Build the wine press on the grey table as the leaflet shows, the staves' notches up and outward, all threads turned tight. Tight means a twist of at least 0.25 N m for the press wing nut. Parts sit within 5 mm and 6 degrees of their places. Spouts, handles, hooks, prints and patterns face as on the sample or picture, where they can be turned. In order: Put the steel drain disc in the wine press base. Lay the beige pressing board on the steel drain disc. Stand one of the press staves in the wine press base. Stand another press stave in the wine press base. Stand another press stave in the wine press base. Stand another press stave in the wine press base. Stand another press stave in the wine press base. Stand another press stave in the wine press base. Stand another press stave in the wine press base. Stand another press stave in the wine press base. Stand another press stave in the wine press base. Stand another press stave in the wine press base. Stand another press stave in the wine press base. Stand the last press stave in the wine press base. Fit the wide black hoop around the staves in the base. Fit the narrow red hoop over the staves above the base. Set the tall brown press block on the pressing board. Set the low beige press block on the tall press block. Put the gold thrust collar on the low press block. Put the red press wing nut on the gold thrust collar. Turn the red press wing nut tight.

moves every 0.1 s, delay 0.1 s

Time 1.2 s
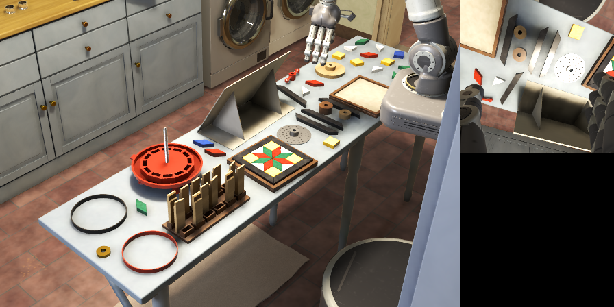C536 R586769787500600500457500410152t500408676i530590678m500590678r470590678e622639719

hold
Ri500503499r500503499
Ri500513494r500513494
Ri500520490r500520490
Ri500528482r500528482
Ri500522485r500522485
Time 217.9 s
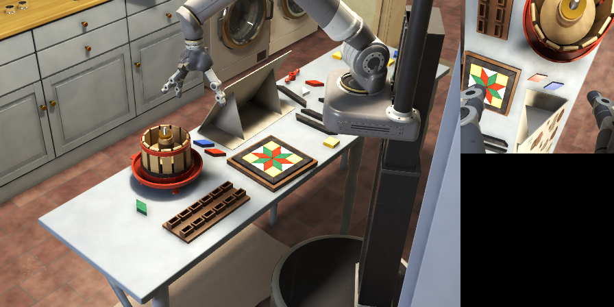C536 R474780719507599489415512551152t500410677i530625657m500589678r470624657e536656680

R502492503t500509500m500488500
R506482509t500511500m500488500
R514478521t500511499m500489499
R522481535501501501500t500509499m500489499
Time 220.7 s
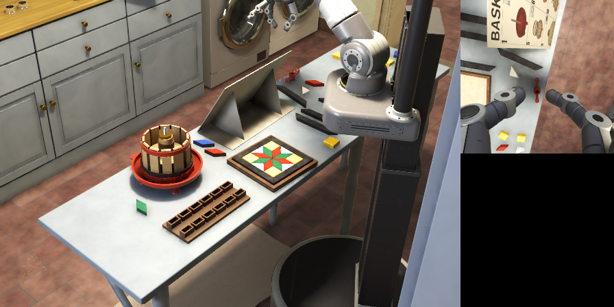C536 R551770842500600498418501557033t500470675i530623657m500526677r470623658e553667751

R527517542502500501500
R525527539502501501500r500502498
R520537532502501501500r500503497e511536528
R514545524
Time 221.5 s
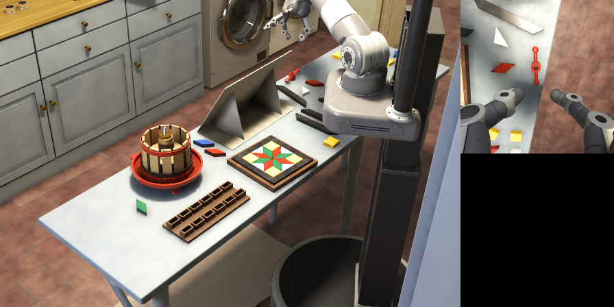C536 R568799869498600500419499558038t500469676i530624657m500530678r470622659e565696776

R499554500
R499554499
R499544499e498528504
R498532499
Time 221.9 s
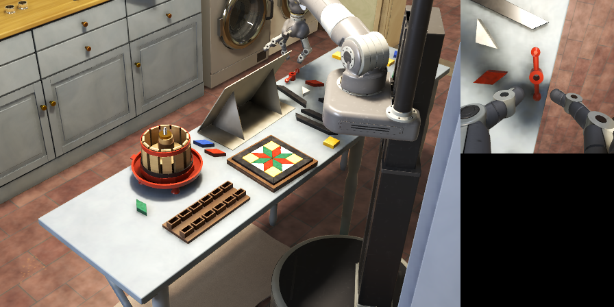C536 R568823869498600500419499558038t500469676i530624657m500530678r470622659e566711780

R498517499
R500506499
hold
hold
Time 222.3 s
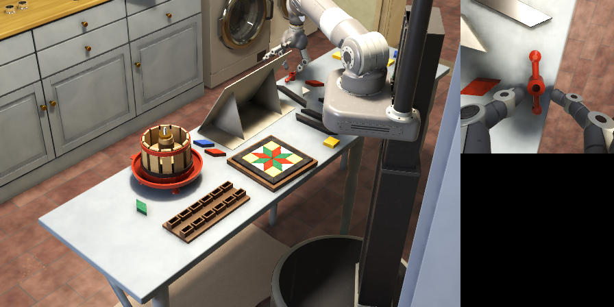C536 R568832869498600501419498558038t500469676i530624657m500530678r470622659e566717781

R499508500501500500500
R500516500
R501518499
R500514499
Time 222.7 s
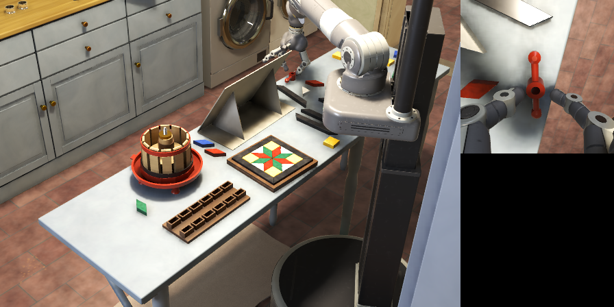C536 R568835869498600502419498558038t500469676i530624657m500530678r470622659e566719781

R500507500
hold
hold
R500500500500501500500
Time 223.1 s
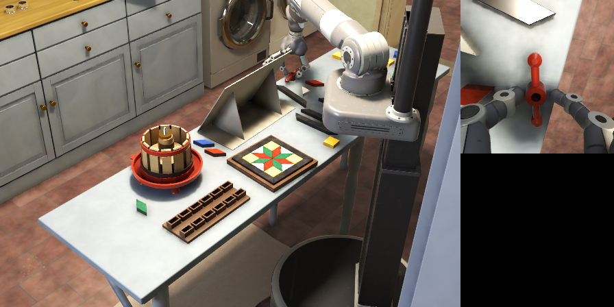C536 R568839869498600502419497558038t500469676i530624657m500530678r470622659e567722782

hold
hold
Rt500504500m500495500r500502498
R500501499
Rt500504500m500494500
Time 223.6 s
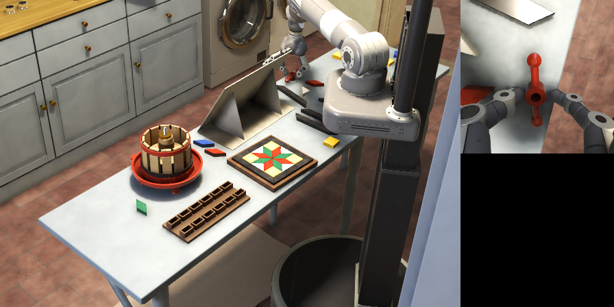C536 R568839869498600502419498559037t500469676i530624657m500529678r470622659e567722782

R500501500t500504500m500494500r500503497
Rt500499500m500495500
Rt500500501m500499500
Rt500506499i500498502m500491497r500502498
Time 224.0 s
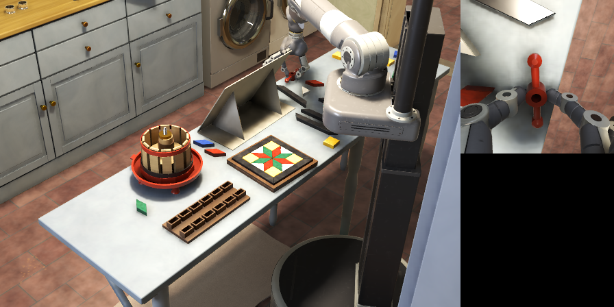C536 R568839869498600502419497559029t500471676i530624657m500523679r470621660e567722782

Rt500512496i500496504m500483493r500499501
Rt500517494i500493506m500477490r500495504
Ri500492506r500493506
R500493499i500492506m500477491r500492506
R501481498i500492506r500493505
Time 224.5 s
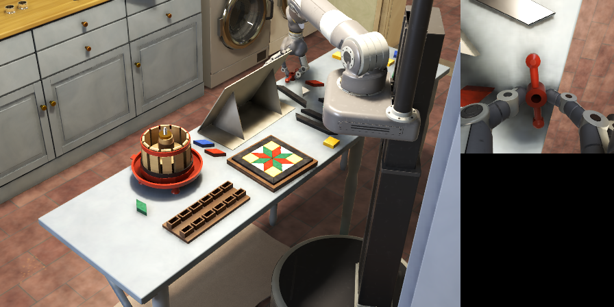C536 R568840869498600502419498559025t500473675i530618662m500521678r470616664e567722782

R503467494i500492505r500495503
R506455487i500492505
R509450480i500492505r500501499
R512450476i500492505e492448482
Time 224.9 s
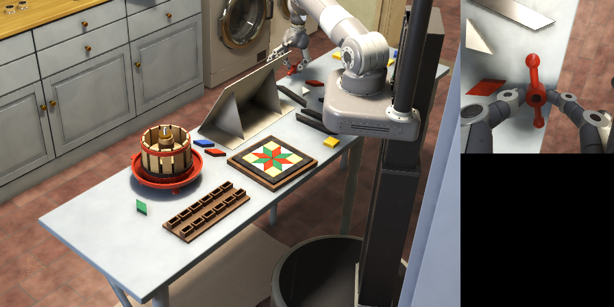C536 R570827866498600502419497559025t500473675i530608669m500521678r470604673e564709779

R513452473i500492505e493451479
R513453472i500492504
R514453472
R514453472499499500500
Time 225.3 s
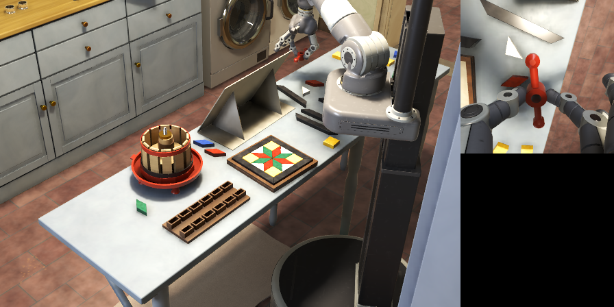C536 R575806855498600503419497559025t500473675i530599674m500521678r470603673e562685770

R511454470i500497501
R508455468
R502458464
R495462460e497466461
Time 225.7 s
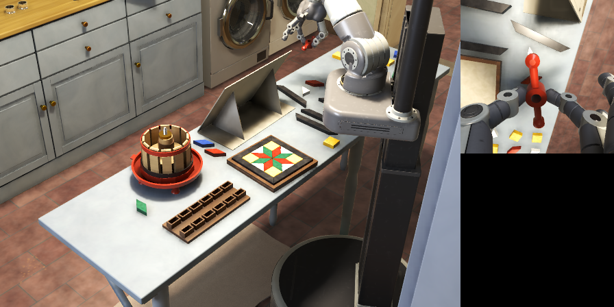C536 R580786842497600503419496558025t500473675i530595676m500521678r470603673e564666757

R487469457
R479476456
R473483456
R468490456
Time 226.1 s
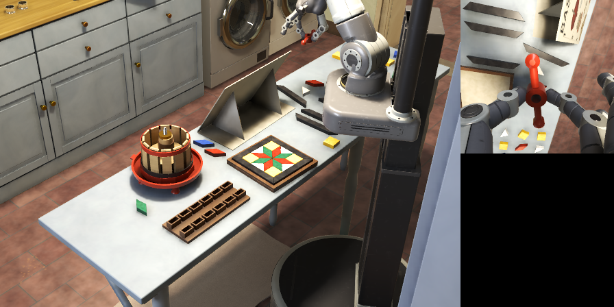C536 R575773823497600503419496558025t500473675i530594676m500521678r470603673e564651739

R464496457
R463498459
R463499460e495490470
R463499459
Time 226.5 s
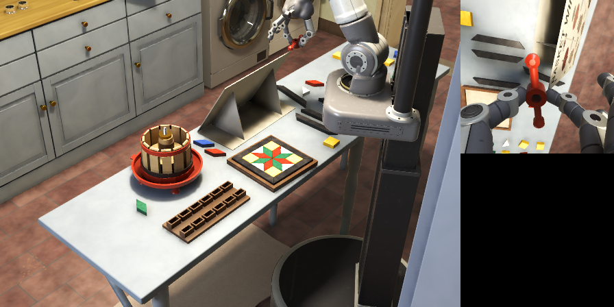C536 R560770804498600503419497558025t500473675i530594676m500521678r470603673e563643723

R462500459
R463500459
R463499460
R463499460
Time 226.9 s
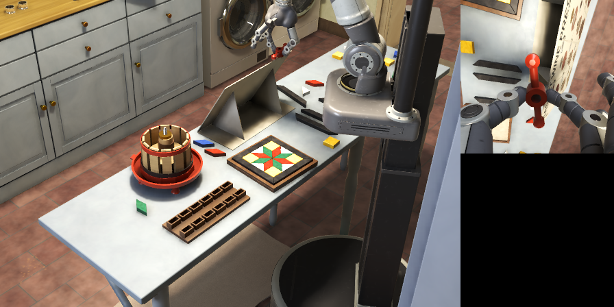C536 R543770786498600502419497558025t500473675i530594676m500521678r470603673e563639710

R463499460
R463499460
R463499459
R464500459e495501479
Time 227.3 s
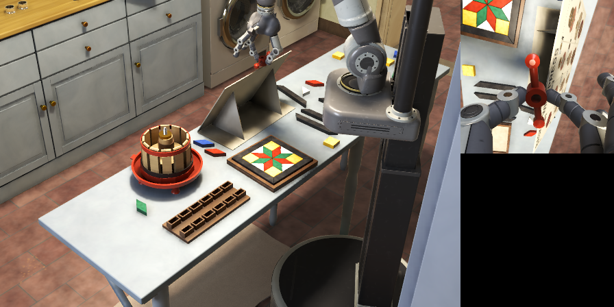C536 R527770768498600502419497558025t500473675i530594676m500521678r470603673e564637700

R463500460e492503480
R462499460
R462499461
R461499462
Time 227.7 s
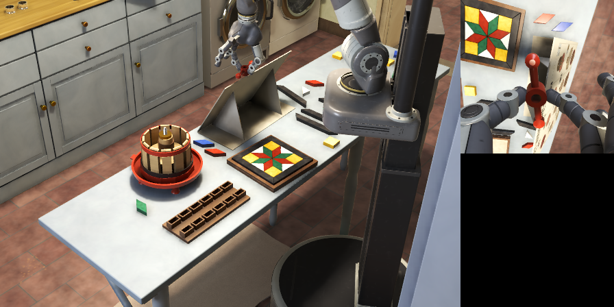C536 R510770750498600502419497558025t500473675i530594676m500521678r470603673e561638691

R460500462
R460500463
R460500464
R459500464
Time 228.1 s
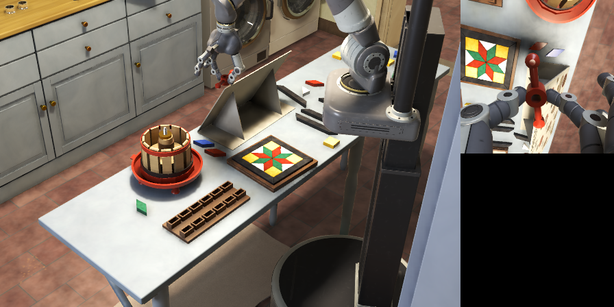C536 R493770733498600502419497558025t500473675i530594676m500521678r470603673e556641684

R458500464
R458500465e480517481
R458500466
R457501466
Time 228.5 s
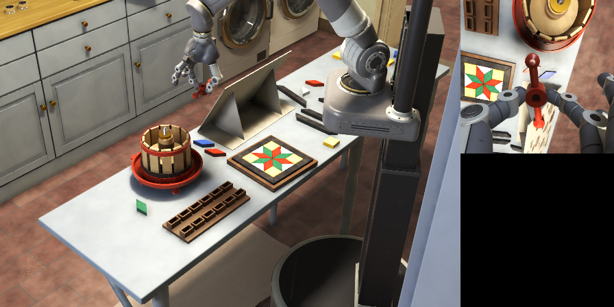C536 R474771717498600502419498558025t500473675i530594676m500521678r470603673e547648675

R457504467
R458508468
R462516470
R467526475
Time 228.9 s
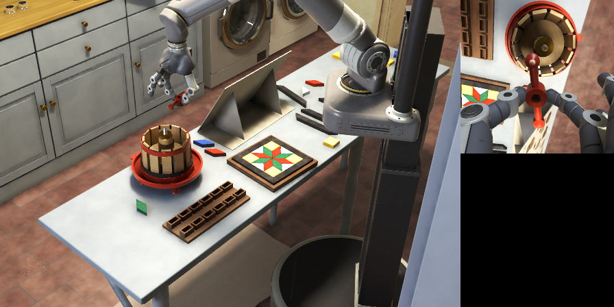C536 R455773702499600502419498558025t500473675i530594676m500521678r470603673e537657669

R478530483
R490527493
R499517499
R501507502
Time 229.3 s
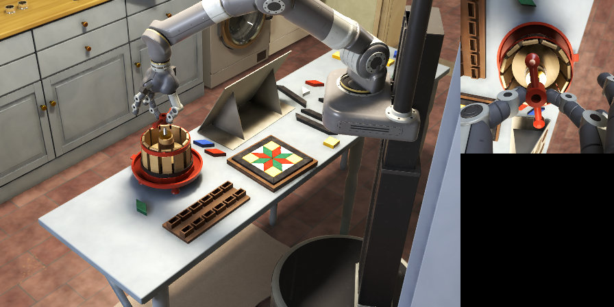C536 R445785694499600502419498558025t500473675i530594676m500521678r470603673e528668666

hold
hold
hold
hold
hold
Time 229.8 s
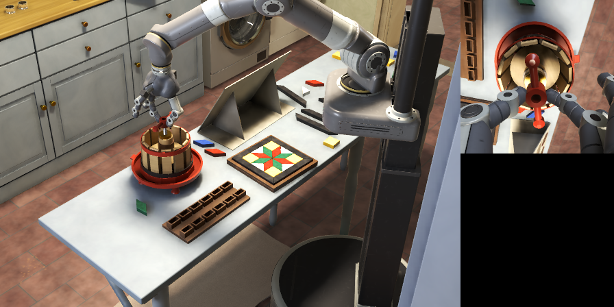C536 R445787694498600502419497558025t500473675i530594676m500521678r470603673e528669666

R501498501
hold
Rt500516495m500478492
hold
hold
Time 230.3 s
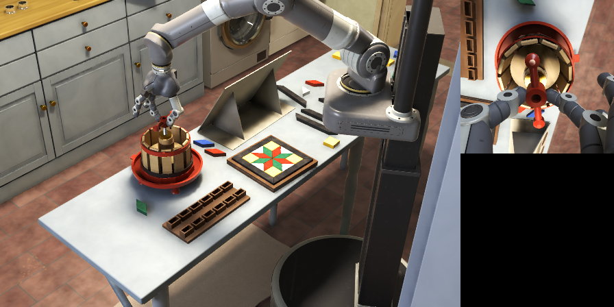C536 R445787694498600502419497558025t500474675i530594676m500521678r470603673e528668666

R500504500
R500509500
R500511500
R500510500500502500500
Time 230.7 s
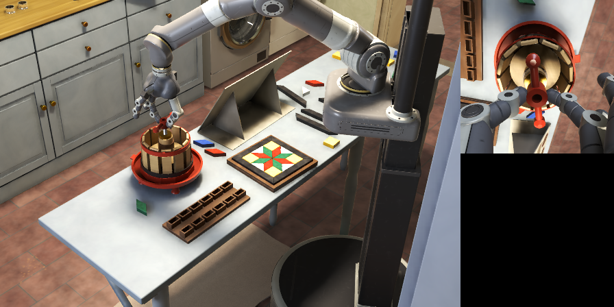C536 R445789694498600502419497558024t500475675i530594676m500522678r470603673e527670666

R500506500500509500500
R500504500500517500500
R500504500500527500500e498510485
R500504501500534500500
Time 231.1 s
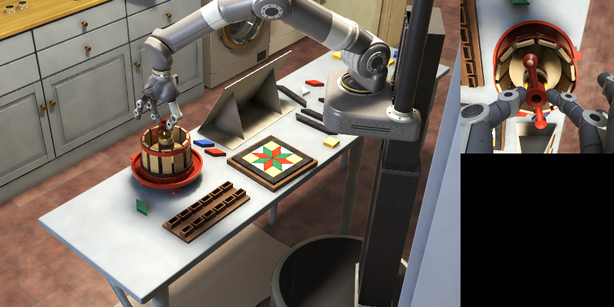C536 R445791694498600502427497569024t500474675i530594676m500521678r470603673e526671664

R500504501500539500500
R500504501500541500500
R500504501500541500500
R500504501500541500500
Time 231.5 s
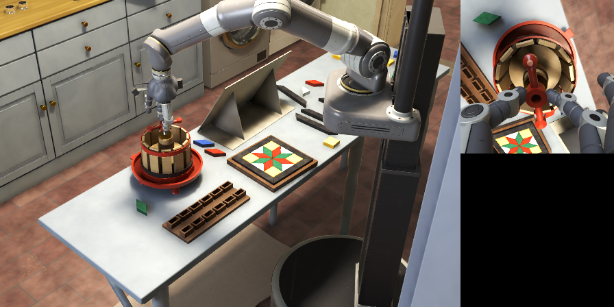C536 R445791694499600503475497597024t500474675i530594676m500521678r470603673e526676657

R500504501500541499500
R500504501500539499500e496519485
R500504501500534500500
R500504500500528500500
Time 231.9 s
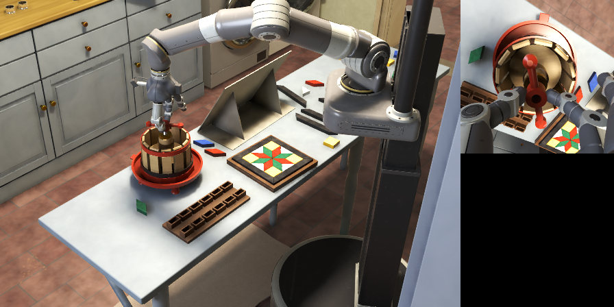C536 R445791695501600502535497594024t500474675i530594676m500521678r470603673e525682651

R500504500500516500500
R500504500500505500500
hold
hold
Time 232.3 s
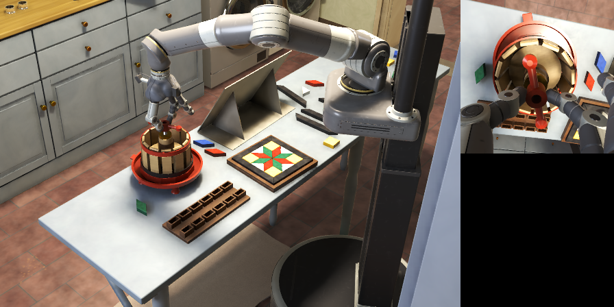C536 R445791695501600502558497581024t500474675i530594676m500521678r470603673e525685648

R500505500t500508498m500489497r500503498
Rt500501500m500499500r500501500
R499505499501500499500t500498500m500501500
R499504499t500497500m500502500
R499502499t500496500m500503500
R499500498t500492500i500509496m500508500r500506496
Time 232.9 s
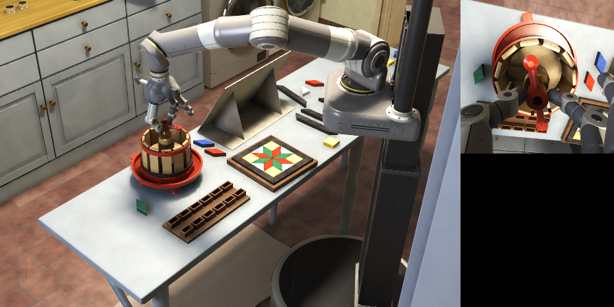C536 R445792694502600503558496581028t500473676i530594676m500524678r470603673e524686648

R499501498501500499500t500484500i500519490m500518499r500513491
R498501497t500477500i500520489m500525499r500516488
R497500496502500499500t500473500i500517488m500527500r500514489
R497500495502500498500t500475500i500513490m500523500r500510492
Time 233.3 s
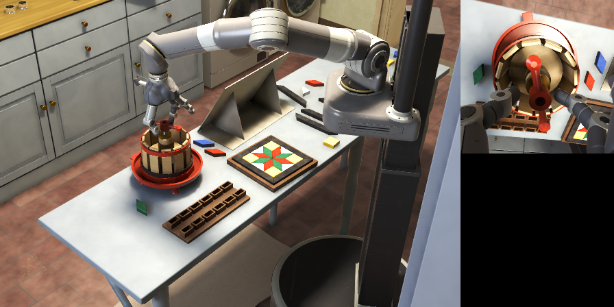C536 R444793693503600504558495581057t500459676i530610668m500540678r470614666e524687648

R496501494502500498500t500484500i500509492m500514500r500506495
R495501494503500498500i500506495
R495501492503500498500r500501499
R496501491503500498500r500502498
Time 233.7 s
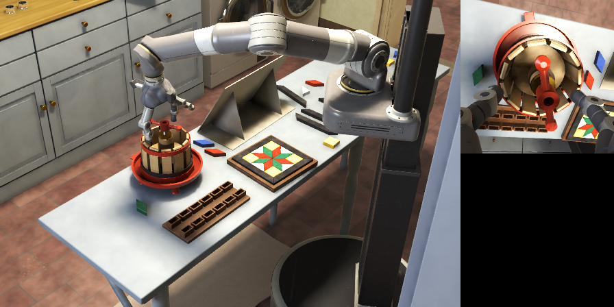C536 R443793691506599508558490581102t500437676i530623658m500562678r470623659e523691646

R502501490502499498500i500501499r500503497
R508500489501498499500
R511499484500496500500
R511500479500495500500r500504496
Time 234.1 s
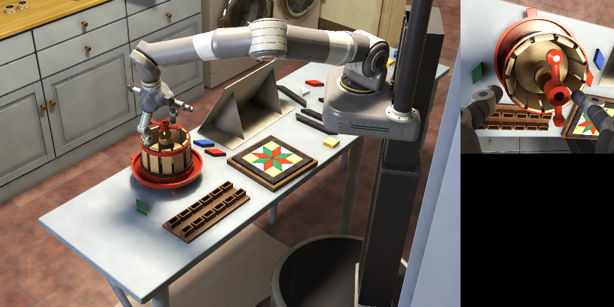C536 R443793686508599512556486581103t500436676i530624657m500562678r470622659e524692643

R504501473500494500500
R496501470500494500500
R485500473500494500500
R477500481500493500500m500497500
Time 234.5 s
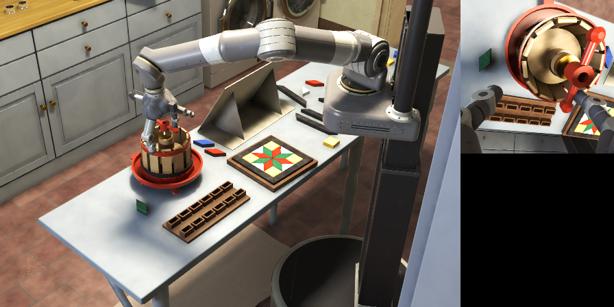C536 R445793676507599512549486586106t500436676i530625657m500565678r470622659e528691638

R473501494500493500500
R472501505499494500500m500496501
R478501517499493500500
R485500526499493501500
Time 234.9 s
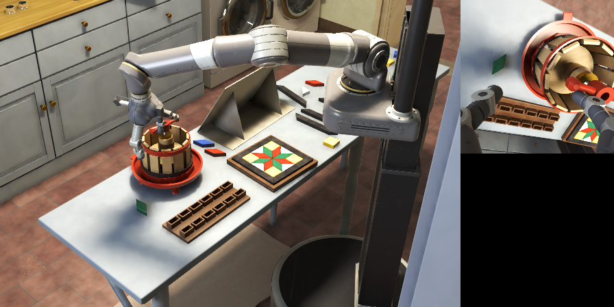C536 R434793671506599513540485590104t500436676i530625657m500563678r470622659e523697643

R498500530500493501500e495497510
R509500530500493501500e502490503
R520501525500494500500m500502499
R529500519500494500500m500503499
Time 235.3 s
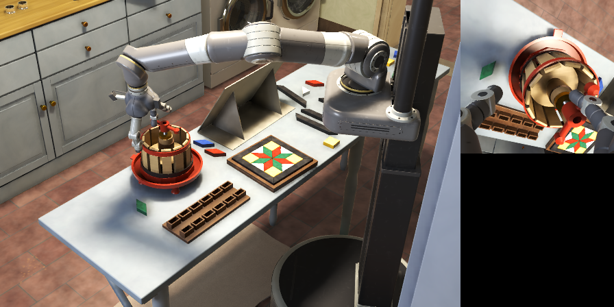C536 R432794683504599513530486594100t500436676i530625657m500559679r470622659e520696648

R534500507500494500500m500504499
R536500495500493500500m500504500
R531500483501493500500m500504500
R524500474501494500500
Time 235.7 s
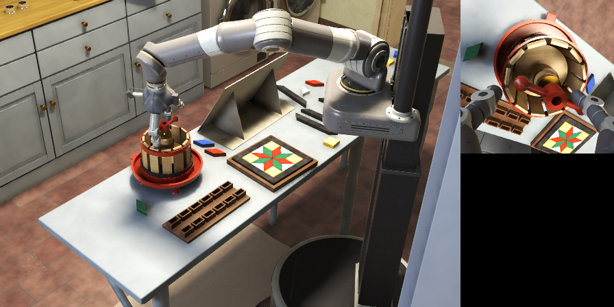C536 R446794687503599513520487597103t500436676i530625657m500562678r470622659e528685643

R513500469500494499500
R501500468500494499500
R489501472500494499500m500497500
R481501478500494499500
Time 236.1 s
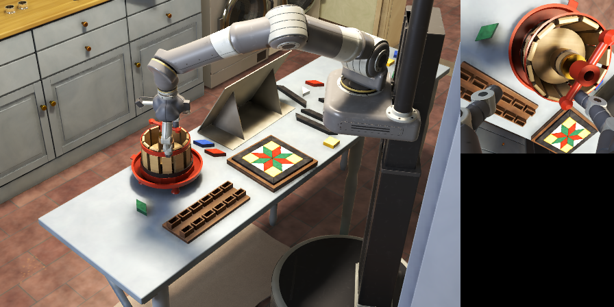C536 R452794675501599514511486598108t500436676i530625657m500566678r470622659e535681637

R475501489500493500500m500495500
R472501501500493500500m500495500
R475501514499493500500
R481501523499493501500
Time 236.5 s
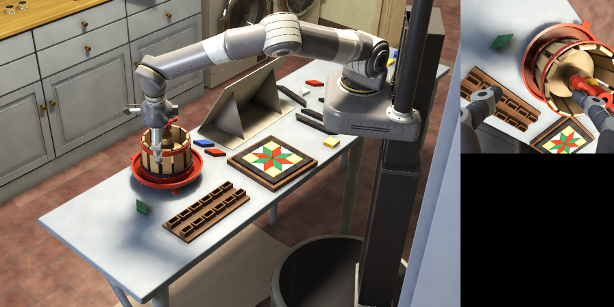C536 R442794669501599515501485599103t500436676i530625657m500562678r470622659e530687638

R492500530500493501500e491499514
R503499532500494500500e497493511
R515500530499494500500m500503500e504485508
R525500526500494501500m500504500e510478504
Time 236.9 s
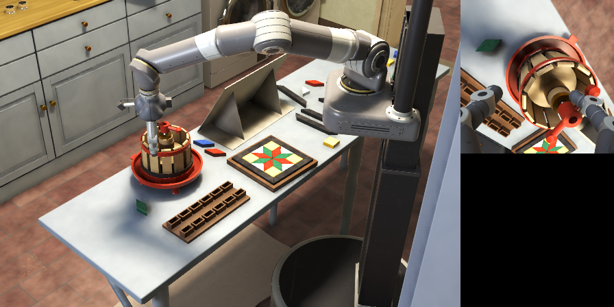C536 R438794681499599514490486599100t500436676i530625657m500559678r470622659e526687645

R533500515500493501500m500505500e516475498
R534500503500494500500m500504500e518477495
R522500499m500503500
R507500498500499499500
